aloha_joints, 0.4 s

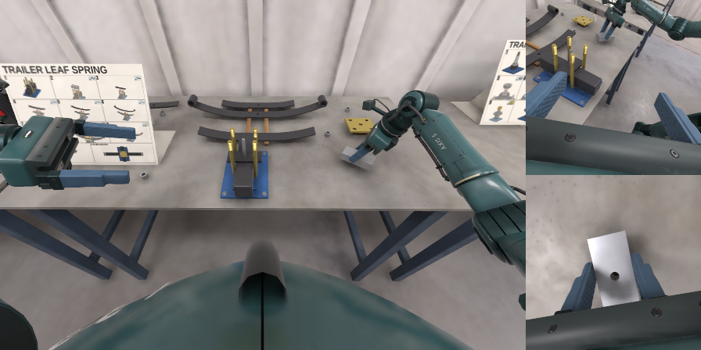R joints 50 37 -32 70 -116 87 -42, 592 -302 46, 22 30 -93, 81 -59 0, 44. L joints 6 43 25 126 -69 85 -33, 362 230 258, 30 -89 -34, -94 -33 4, 110. Torso joints 407. Base. Head 0 48. Camera 108 0 483, 67 0 -74, 0 -100 0
[0.101, 0.743, 0.444, 2.204, -1.203, 1.491, -0.574, 1.00, 0.870, 0.645, -0.558, 1.213, -2.026, 1.525, -0.727, 0.40, 0.407, 0.000, 0.000, 0.000, -0.001, 0.839]

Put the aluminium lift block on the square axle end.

[0.100, 0.743, 0.446, 2.204, -1.203, 1.492, -0.575, 1.00, 0.983, 0.575, -0.603, 1.295, -1.989, 1.657, -0.661, 0.31, 0.407, 0.000, 0.000, 0.000, -0.002, 0.836]
